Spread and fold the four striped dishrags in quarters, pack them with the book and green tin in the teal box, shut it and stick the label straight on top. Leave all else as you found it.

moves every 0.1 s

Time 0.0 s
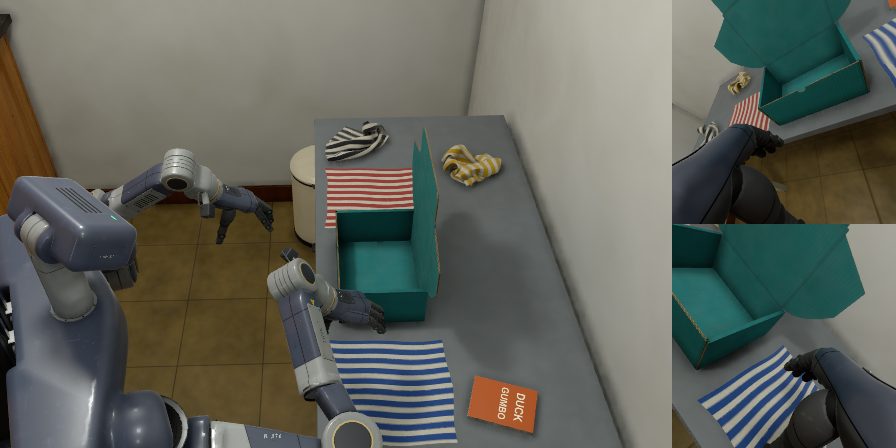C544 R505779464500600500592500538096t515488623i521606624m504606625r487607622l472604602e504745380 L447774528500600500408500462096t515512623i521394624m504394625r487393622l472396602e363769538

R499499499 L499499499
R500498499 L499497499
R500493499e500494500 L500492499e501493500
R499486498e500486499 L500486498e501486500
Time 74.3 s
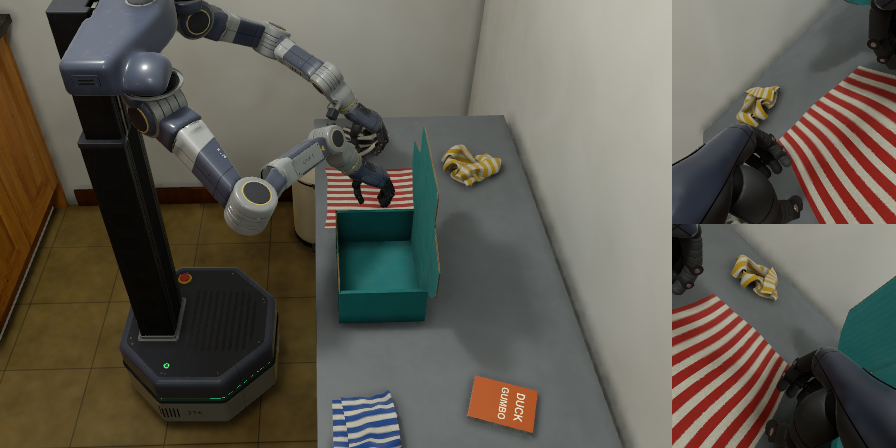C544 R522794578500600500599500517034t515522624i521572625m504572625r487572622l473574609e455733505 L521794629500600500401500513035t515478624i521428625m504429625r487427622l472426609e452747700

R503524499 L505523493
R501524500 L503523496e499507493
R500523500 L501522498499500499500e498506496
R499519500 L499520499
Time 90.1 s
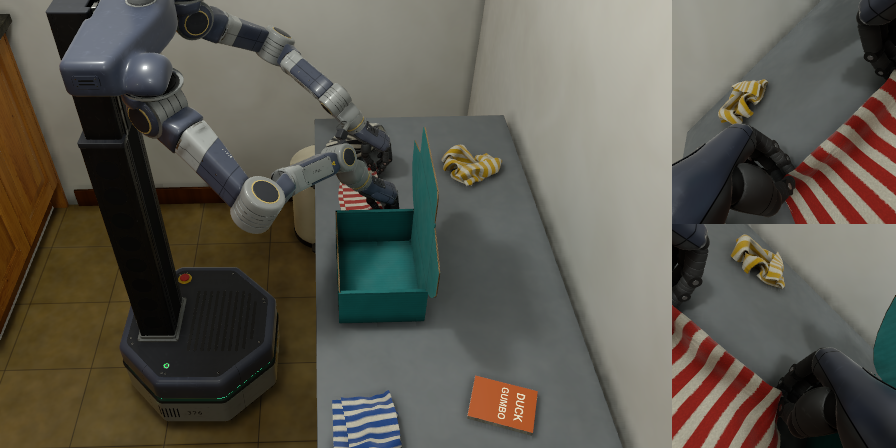C544 R528806579500600500599500516000t515545622i522559626m504556624r487557622l472559610e458737511 L526806627500600500401500512001t516458622i521442625m504443625r487443622l472443609e454749695

R503499500t501479505i499501499m500510503r500505500l500506500 L503498500t498515503i499497500m500493501r500494500l500493500
R503498500t500482501i500509500m500512501r500510500l501508500 L503498499t499516501i500490500m500489500r500491499l501491500
R502498500t500490500i500508500m500510500r500509500l501509500 L503499500i500492500m500492500r500492499l500490500
R501499500t500494499 Ll500490500
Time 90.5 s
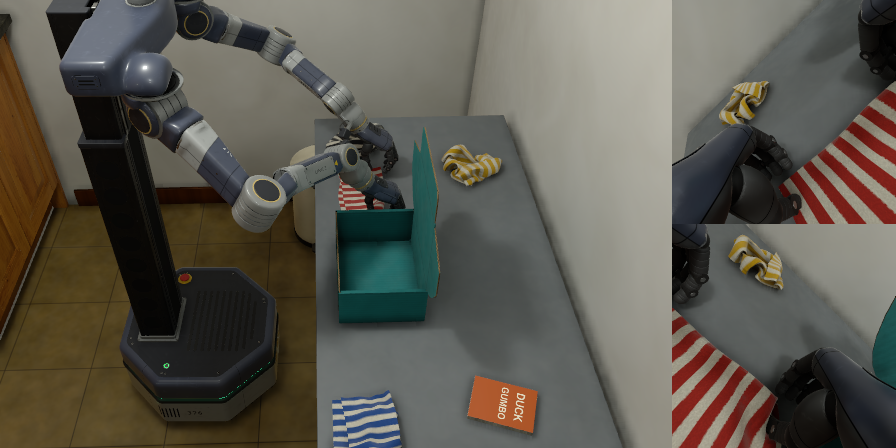C544 R529806579500600500599500516032t515523624i521569625m504570625r487570622l473571610e459736511 L528806627500600500401500512032t514476624i521430625m504430625r487430621l473430609e455748694

Rt500498500 Lt501502500
hold
hold
hold
R499496501 L499495500
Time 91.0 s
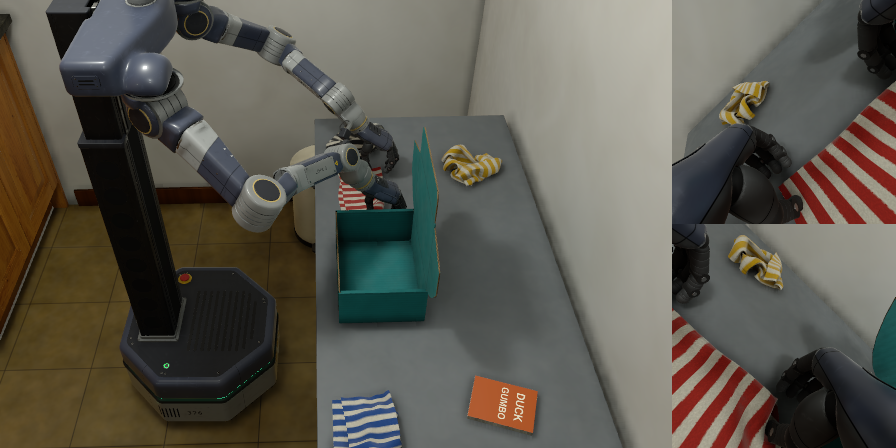C544 R530806579500600500599500516035t515522624i521571625m504571625r487572622l473574610e459736511 L528806627500600500401500512035t515478624i521428625m504428625r487428622l473426609e455748694

R500492501e503493500 L499491500
R500488501 L499486500
R499485501 L499484500500501500500
R499482501 L500484499
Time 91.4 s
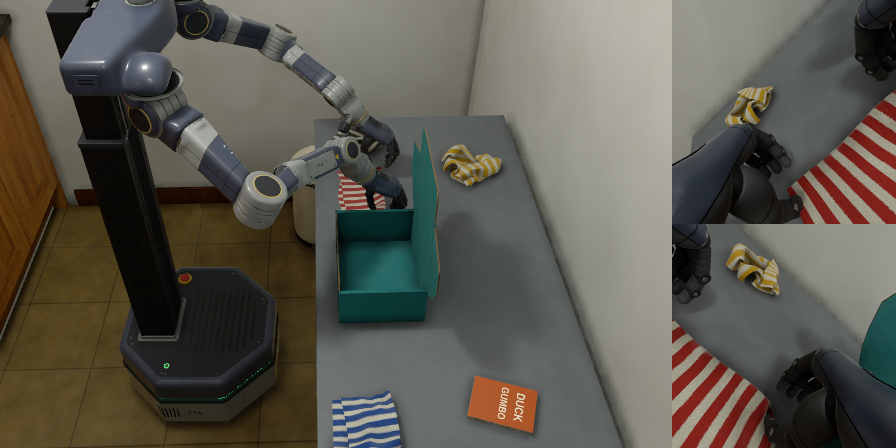C544 R530800580500600500599500516035t515522624i521571625m504571625r487572622l473574610e460733511 L528800627500600500401500513035t515478624i521428625m504428625r487428622l473426609e456746695

R498479500 L499484499500502500500
R495474500e503485495 L497485498501505500500
R492471499 L496486499501508500500e503489507
R488470499 L494488498500511500500e501489509
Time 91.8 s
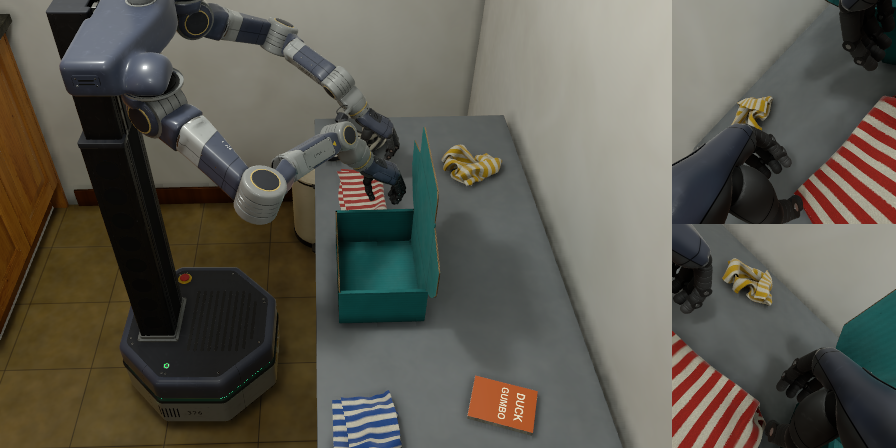C544 R528789579500600500599500516035t515522624i521571625m504571625r487572622l473574610e460727508 L527794626500600500402500522035t515478624i521428625m504428625r487428622l473426609e457743697

R486470499 L492489497500513500500
R484472499 L491491496500515500500
R483475499 L492493495499516500500
R484479498 L493496496499515500500
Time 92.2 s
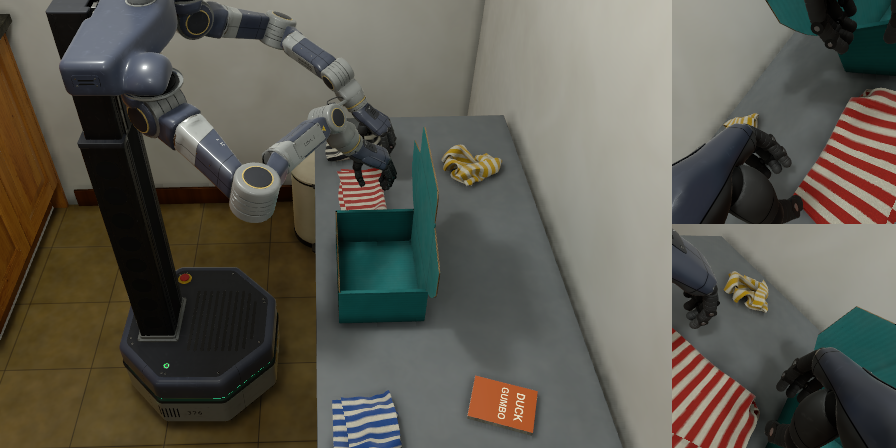C544 R521777579500600500599500516035t515522624i521571625m504571625r487572622l473574610e458722504 L524790624500600500410500544035t515478624i521428625m504428625r487428622l473426609e456740701

R485483497 L493498495500514500500
R485486493 L493499495500514500500
R484487490500499500500e491491488 L493499494500515500500e502493503
R484488487 L493499493500515500500e503492502
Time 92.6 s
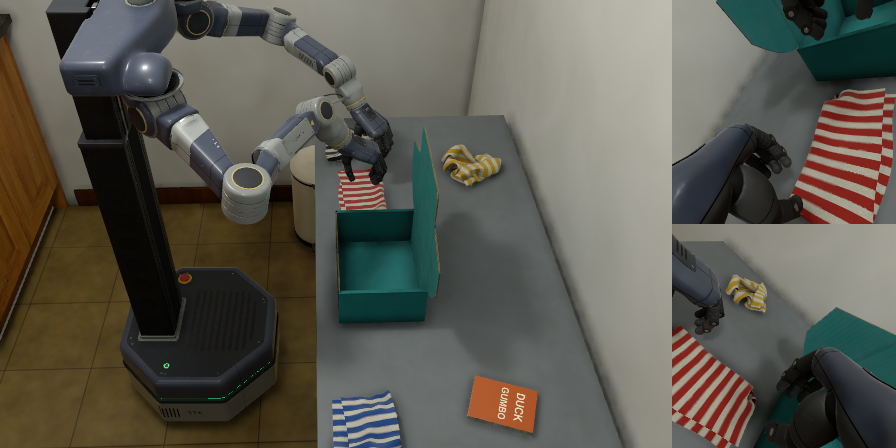C544 R514771575501600500599499517035t515522624i521571625m504571625r487572622l473574610e455719500 L521790622500600500422500563035t515478624i521428625m504428625r487428622l473426609e456737703

R484489485500499500500 L493500493500515500500e503495499
R484490483 L494500492500515500500e504496498
R485491481500499500500 L493499491500515500500
R486491480 L493499491500515500500
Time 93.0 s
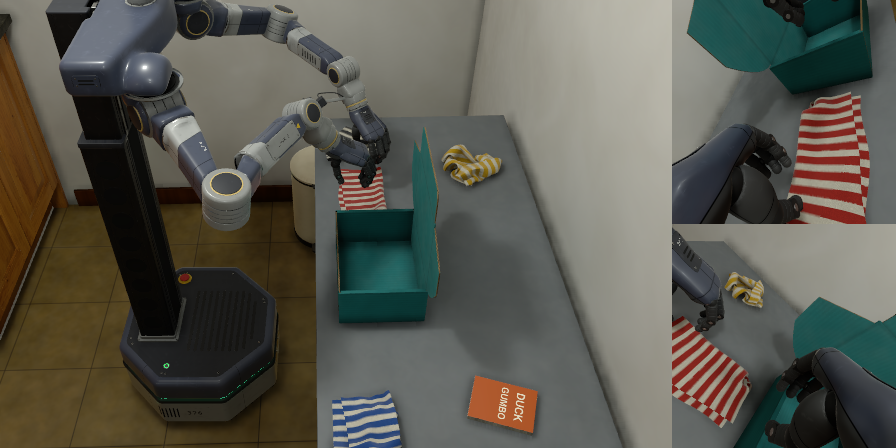C544 R508767567501600500598499518035t515522624i521571625m504571625r487572622l473574610e447717492 L519790618500600500439500579035t515478624i521428625m504428625r487428622l473426609e458735703

R486492481500499500500 L494499491500516500500
R487494483 L493499491500516500500
R488495484500499501500 L493500491500515500500
R490496486 L494501490500515500500
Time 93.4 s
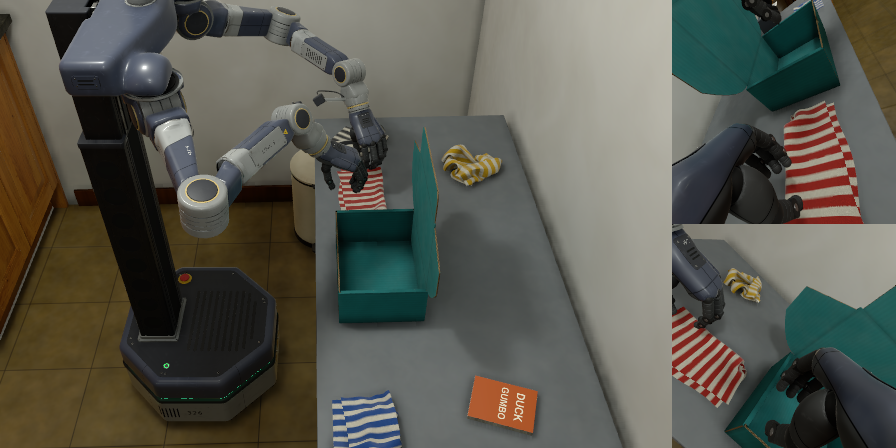C544 R502764560500600500598500520035t515522624i521571625m504571625r487572622l473574610e437715487 L516790614500600500460500591035t515478624i521428625m504428625r487428622l473426609e460736700

R491497488e486495493 L494502489499515500500
R491497490 L494505488499515500500
R492497491 L493507488500514500500e508501487
R494498491 L494507488500513500500
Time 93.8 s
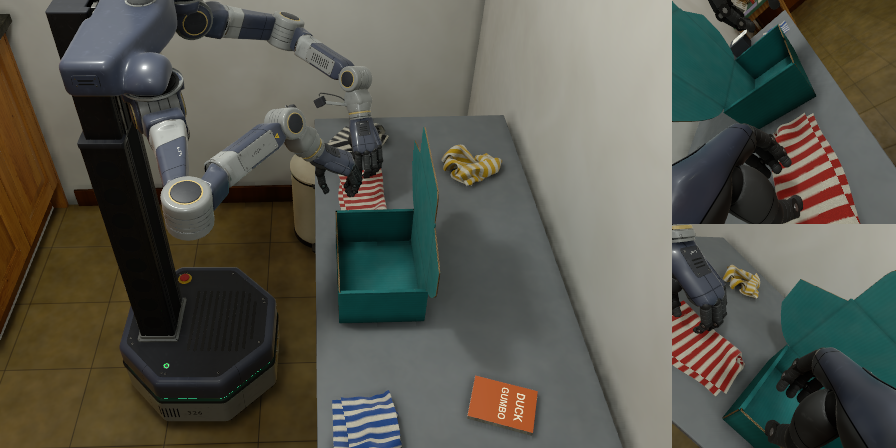C544 R499763555500600500598500520035t515522624i521571625m504571625r487572622l473574610e430714484 L514793608500600500481500598035t515478624i521428625m504428625r487428622l473426609e462737695

R495498492 L495507490500511500500
R495499494 L496506491500509500500
R496499496 L496506493500508499500
R497499498 L497505495500506499500
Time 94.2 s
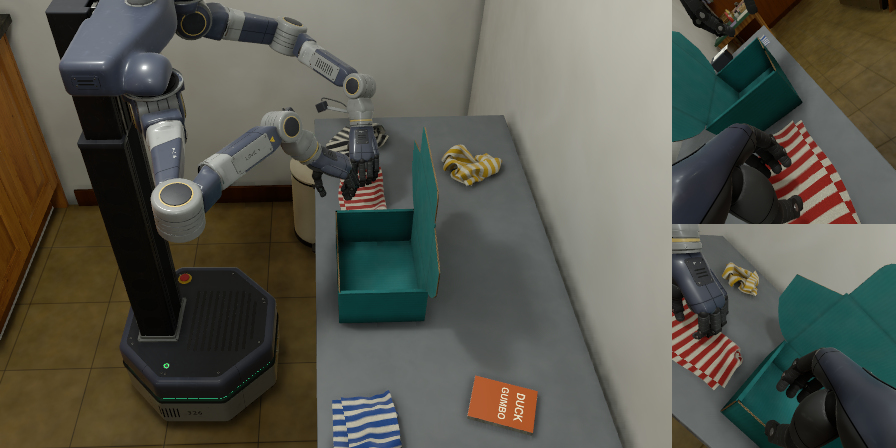C544 R498763552500600500598500520035t515522624i521571625m504571625r487572622l473574610e426714482 L512796604500600500495500600035t515478624i521428625m504428625r487428622l473426609e464738690

R498499498 L498503496500504500500
hold
L498499499500501500500
hold
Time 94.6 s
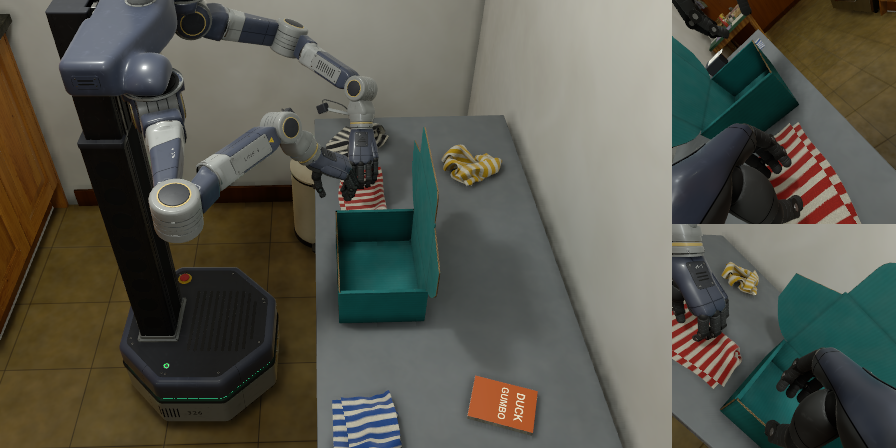C544 R498763552500600500598500520035t515522624i521571625m504571625r487572622l473574610e425714482 L512797603500600500498500600035t515478624i521428625m504428625r487428622l473426609e465739688

L499499501
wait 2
R499499502
L499500502
hold
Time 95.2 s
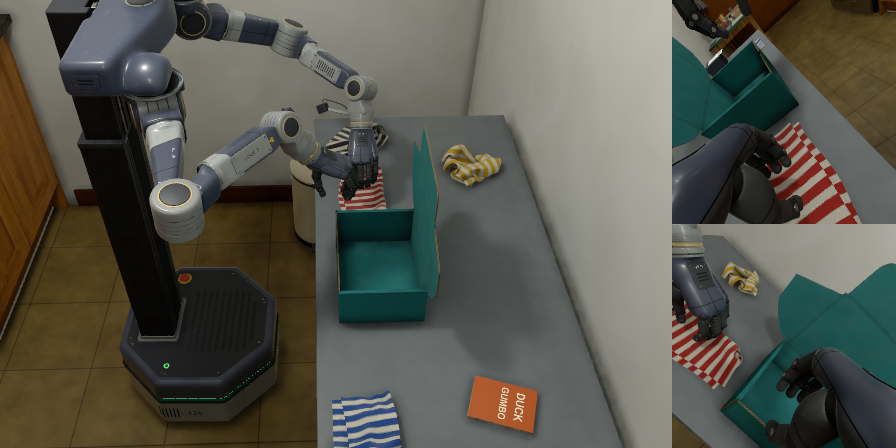C544 R498763552500600500598500520035t515522624i521571625m504571625r487572622l473574610e426714482 L512797603500600500498500600035t515478624i521428625m504428625r487428622l473426609e465739688

hold
hold
L500502499
L502506498t500501500
L504509498
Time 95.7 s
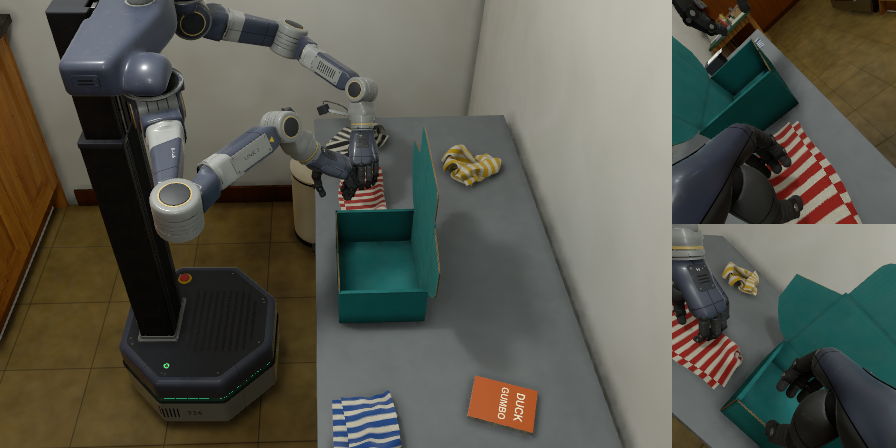C544 R498763552500600500598500520035t515522624i521571625m504571625r487572622l473574610e426714482 L513798603500600500498500600035t515478624i521428625m504428625r487428622l473426609e465739687

L505511498
L504512498
L502513499
L501513500
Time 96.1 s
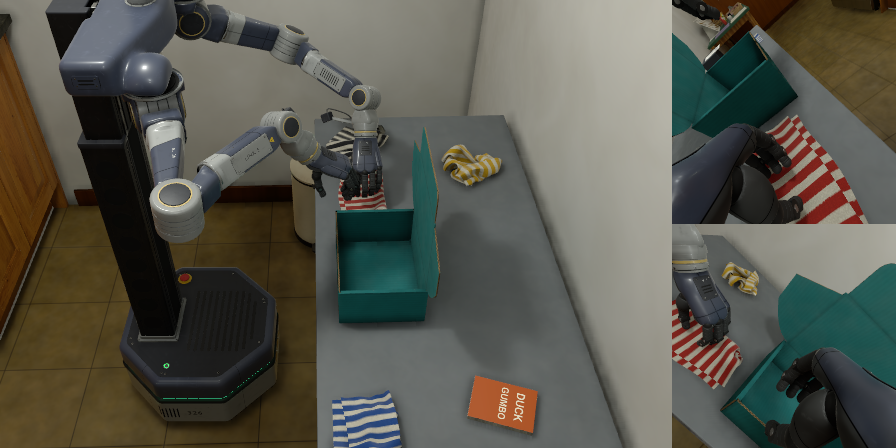C544 R498763552500600500598500520035t515522624i521571625m504571625r487572622l473574610e426714482 L515804602500600500498500600035t515478624i521428625m504428625r487428622l473426609e465742684

L500513500e500503495
L500511501
L499508501
hold
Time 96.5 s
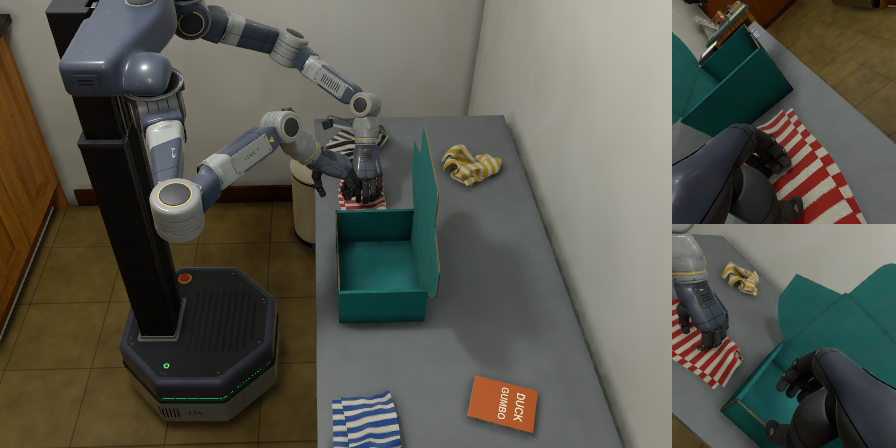C544 R498763552500600500598500520035t515522624i521571625m504571625r487572622l473574610e426714482 L515809602500600500498500600035t515478624i521428625m504428625r487428622l473426609e465743682

L499500501
hold
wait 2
L499501500
L499502500
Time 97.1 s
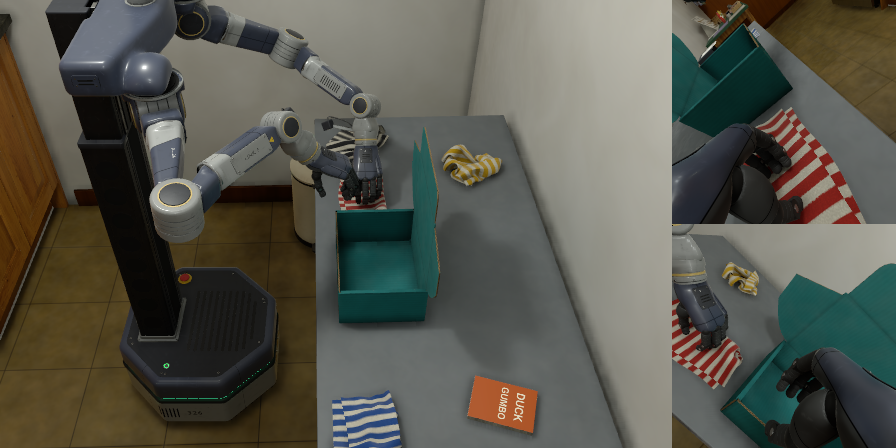C544 R498763552500600500598500520035t515522624i521571625m504571625r487572622l473574610e426714482 L515809602500600500498500600035t515478624i521428625m504428625r487428622l473426609e465744682

L499502500
L499502501
L499502501
R499500501 L499503501t500497500i500502500m500503500r500502500l500502500
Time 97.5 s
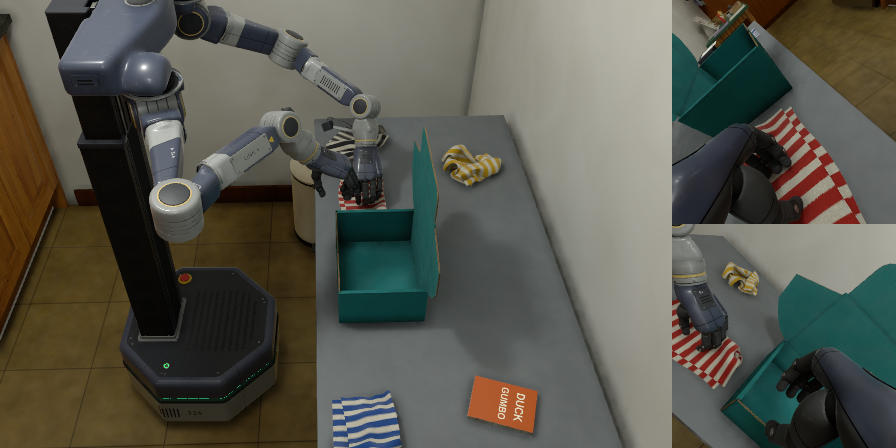C544 R497763552500600500598500520035t515522624i521571625m504571625r487572622l473574610e426714482 L515810602500600500498500600035t515479624i521429625m504428625r487428622l473426609e465744682

Lt501487498i500505499r500505500l500505500
Lt502475493i499512497m500506498r500505500
Lt503468489i499516496m500508498r500505500l500505500
Lt502476490i500514496m500508498r500504500l500504500
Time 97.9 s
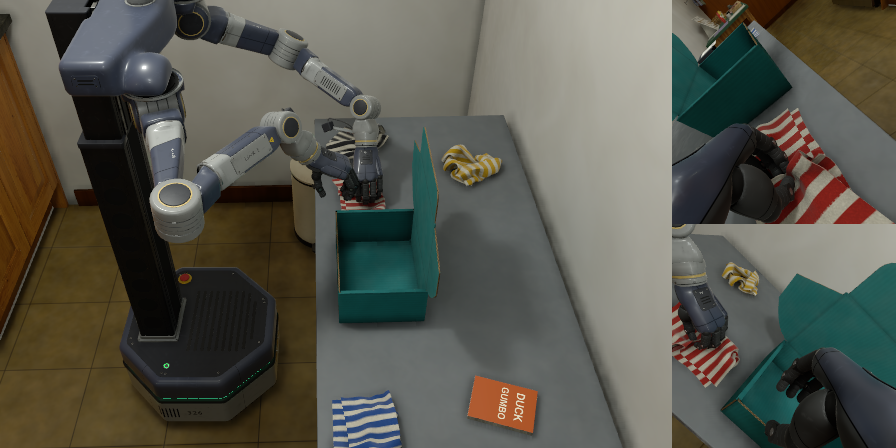C544 R498763552500600500598500520035t515522624i521571625m504571625r487572622l473574610e426714482 L515810602500600500498500600002t517454618i520439623m504436623r487434622l472432609e465744682

L498502501t501488495m500506499r500505500l500505500
Lt500495499i500508499m500503500r500504500l500504500
Lt499500501i500505500m500501501r500503500l500503500
L498503502i500505499m500502500r500503500l500503500
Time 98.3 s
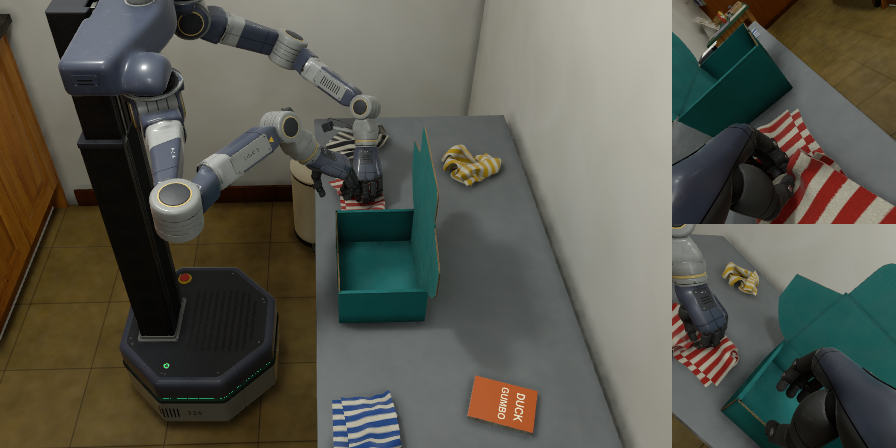C544 R497763552500600500598500520035t515522624i521571625m504571625r487572622l473574610e426714482 L515810602500600500498500600001t517456620i521441624m504438624r487439622l472437609e465744682

Lt499500501i500504499m500503500r500503500l500503500
Lt500497500i500505499r500503500l500503500
Lt501488495i499510497m500505499
Lt503480490i499515495m500507498r500502500l500502500
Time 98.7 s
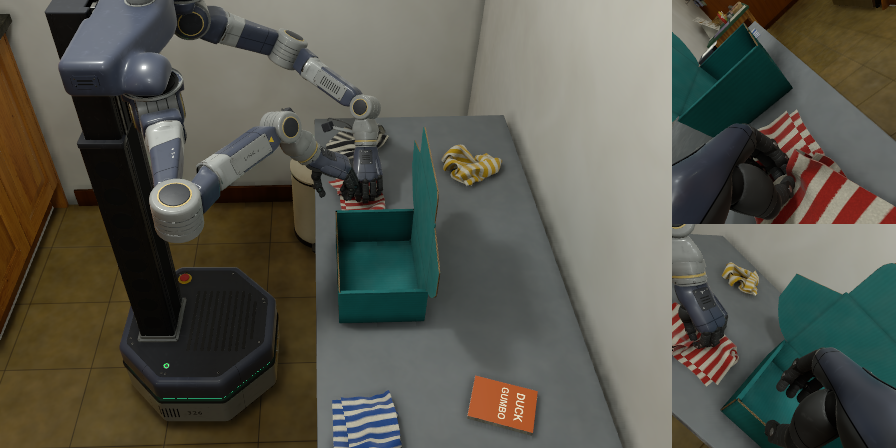C544 R497763552500600500598500520035t515522624i521571625m504571625r487572622l473574610e426714482 L515810602500600499498501600000t516456620i520441624m504441624r487442622l472440609e465744682

Lt503476487i499517494m501509497r500502500
Lt504475486i499518493r500502500l500502500
L499503502t504474485i500519492m501509496r500502500l500502500
Li500520492m500509496r500502500l500502500
Lt504474485r500502500
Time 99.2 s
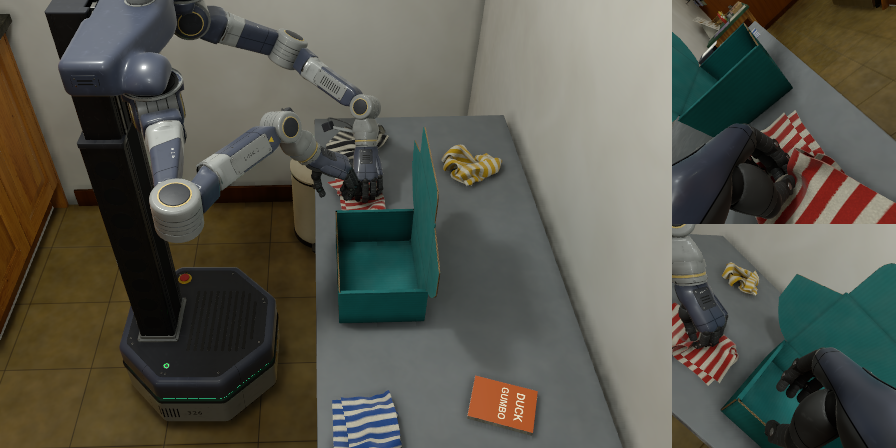C544 R497763552500600500598500520035t515522624i521571625m504571625r487572622l473574610e426714482 L515810602500600499498501600000t517455621i523442624m505442624r487445622l472443609e465744682

Lt503473485m500510496l500501500
Lr500501500l500501500
Lt504472484i499521491r500501500l500501500
Lm500510496r500501500l500502500
Lr500501500
hold
